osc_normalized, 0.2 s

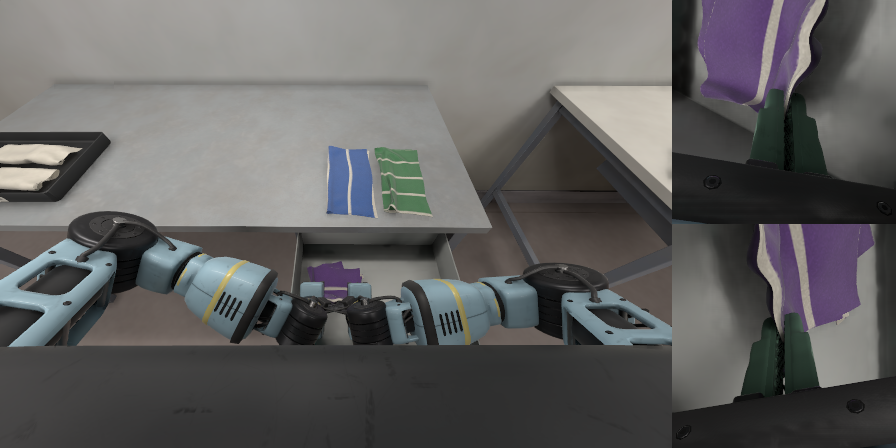R 368 -45 698, 48 6 -88, 88 0 48, 5. L 372 44 698, 48 -7 -87, -87 0 -49, 3. Base. Head 0 55. Camera 183 0 1308, 57 0 -82, 0 -100 0

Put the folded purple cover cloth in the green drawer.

[-0.001, 0.003, -0.001, 0.000, 0.000, 0.000, 0.58, -0.001, 0.002, 0.000, 0.000, 0.000, 0.000, 0.55, 0.000, 0.000, 0.000, 0.000, 0.000]
